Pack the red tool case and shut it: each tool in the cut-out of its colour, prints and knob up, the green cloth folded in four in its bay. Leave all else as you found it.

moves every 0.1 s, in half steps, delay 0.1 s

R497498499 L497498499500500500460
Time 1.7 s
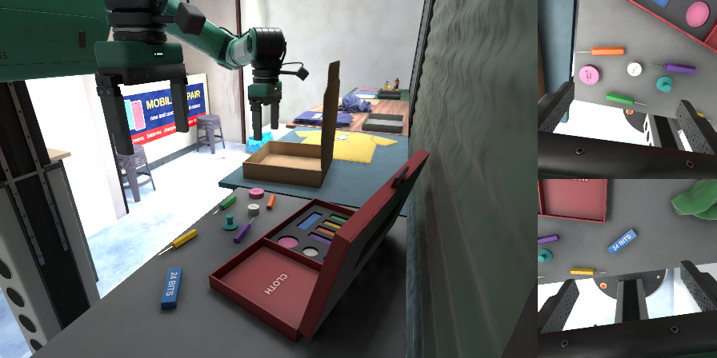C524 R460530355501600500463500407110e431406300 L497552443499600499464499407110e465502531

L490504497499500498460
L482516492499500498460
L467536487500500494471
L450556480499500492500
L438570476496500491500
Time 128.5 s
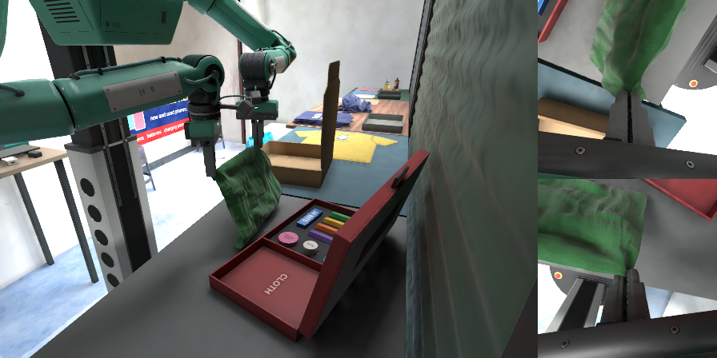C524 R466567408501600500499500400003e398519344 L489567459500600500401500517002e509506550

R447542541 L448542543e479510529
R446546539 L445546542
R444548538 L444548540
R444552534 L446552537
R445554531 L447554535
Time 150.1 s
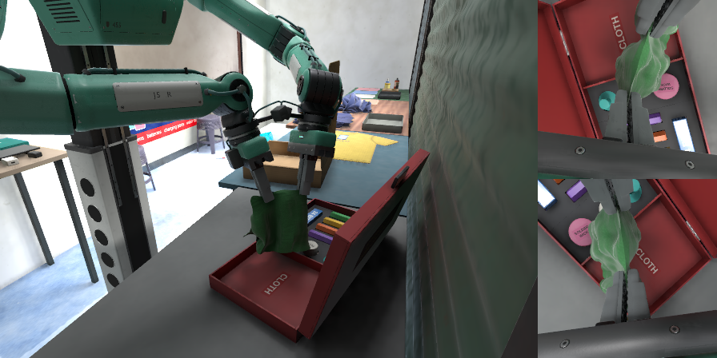C524 R501571382533594489537476410003e405511339 L517571389486594468455523586002e515498498

R552500393486456490500 L536502418485446489500
R553502397487456488500e501454468 L532502420487448488500
R550504405489460487500 L530504425489452487500
R537518427492468490500 L521518441491462488500
R524536455493478494500 L514536463495474491500
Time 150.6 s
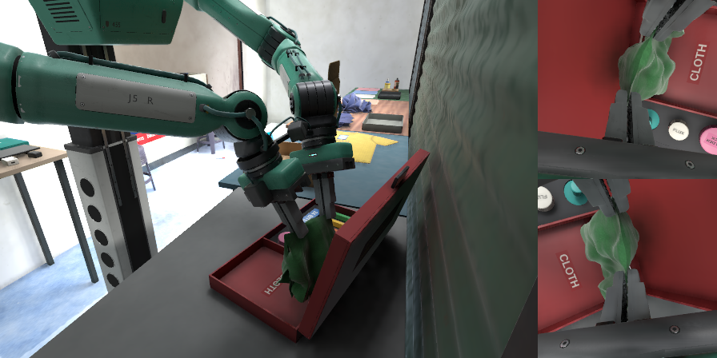C524 R514573353546589493564462434003e403499329 L526572367513589457424537553002e506500482

R512548481496490495500 L505550485496488495500
R500554500 L496554501499496498500
R485552516502498506500 L485552516503500503500
R471548526506496511500 L470548524507504508500
R464542529509496514500 L462544529509506514500
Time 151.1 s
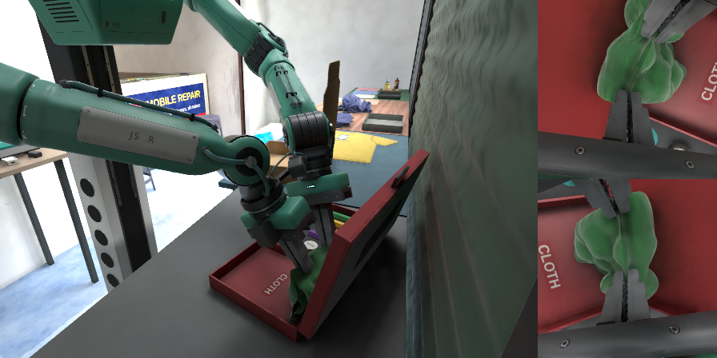C524 R515587350546589497569462439003e405502331 L525586365517589458420537547002e497504473

R459538532510494515500 L457538533510504515500
R455538534511494517500 L458536535511504517500e491510499
R456538536511494517500 L458536535511504517500
R458536535511494517500 L458536535512506515500
R457534533510494515500 L456536536512506515500
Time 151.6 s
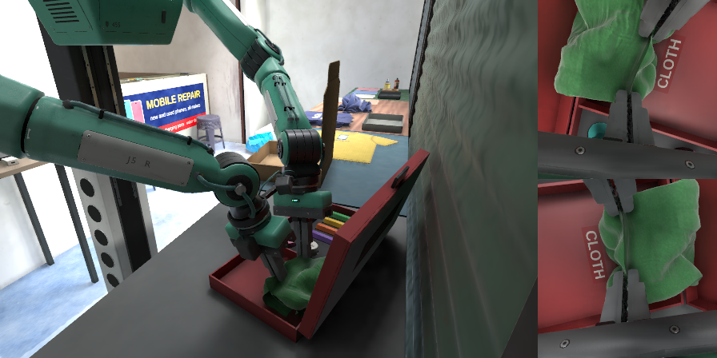C524 R504598359533594508577479439003e404505333 L515598373502594467418520554002e494508475

R455528534509496514500 L455528534509504514500
R455522534507496512500 L455522534509502512500
R455518534506496511500 L454516536506502511500
R455514534505498509500 L456514536506504511500
R456514536505498509500e494502500 L456514536505504509500
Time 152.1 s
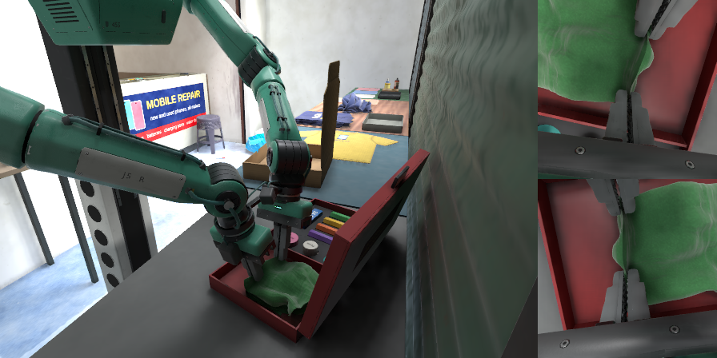C524 R492605368522596516581492441003e402508334 L503605382490596475419507558002e492513479

R458512535505496509500 L457512533505502509500
R466510528505498509500 L466510528505502507500
R472510521505498507500 L474508522504502505500
R481506513 L484504514
R488506509
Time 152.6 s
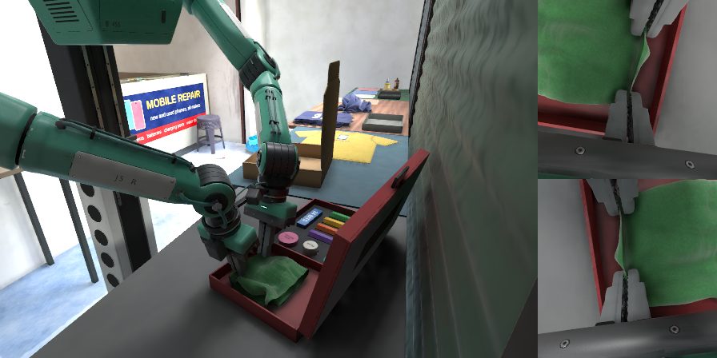C524 R484607374516596521582498443003e399508334 L494608389485597479420500560003e492517485

hold
hold
R493506505501500502511 L499502503501500502511
hold
hold
R501494502 L501494502
